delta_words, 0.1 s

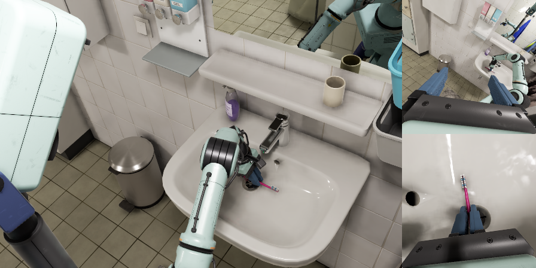R 54 1201 865, 34 93 -11, -55 10 -83, 11. L -601 729 371, 31 38 87, 94 -23 -24, 94. Camera 1991, -9 73 68, 99 12 0

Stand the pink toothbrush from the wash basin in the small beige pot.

R left 11 up 18 near 3 tipaway 0 close 3 L right 1 away 1
